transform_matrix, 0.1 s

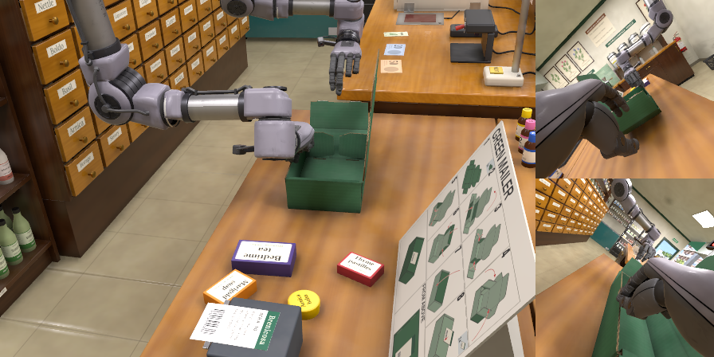R 361 -42 924, 0 42 -91, 0 91 42, 0, tips 15 50 121, 21 55 126, 5 49 123, -12 43 56, -28 41 51. L 414 292 963, 2 -52 -85, -3 85 -52, 50, tips 14 -14 124, 23 -79 125, 5 -79 125, -11 -40 65, -27 -37 60. Base. Camera 622 -1111 1504, -25 83 -49, 97 25 -6
right matrix: -1.000 0.003 0.002 0.361 0.004 0.905 0.424 -0.042 -0.001 0.424 -0.906 0.924; gripper: 0.000; thumb: 0.015 0.050 0.121; index: 0.021 0.055 0.126; middle: 0.005 0.049 0.123; ring: -0.012 0.043 0.056; little: -0.028 0.041 0.051
left matrix: -0.999 -0.032 0.017 0.414 -0.036 0.851 -0.523 0.292 0.002 -0.524 -0.852 0.963; gripper: 0.050; thumb: 0.014 -0.014 0.124; index: 0.023 -0.079 0.125; middle: 0.005 -0.079 0.125; ring: -0.011 -0.040 0.065; little: -0.027 -0.037 0.060
base: 0.000 0.000 0.000

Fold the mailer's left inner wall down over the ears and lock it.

right matrix: -1.000 0.006 0.000 0.360 0.005 0.906 0.423 -0.042 0.002 0.423 -0.906 0.920; thumb: 0.019 0.073 0.107; index: 0.019 0.032 0.116; middle: 0.005 0.037 0.116; ring: -0.012 0.044 0.055; little: -0.028 0.040 0.051
left matrix: -0.999 -0.030 0.020 0.415 -0.036 0.856 -0.516 0.263 -0.001 -0.517 -0.856 0.946; thumb: 0.015 -0.014 0.124; index: 0.024 -0.080 0.125; middle: 0.005 -0.080 0.125; little: -0.027 -0.037 0.059
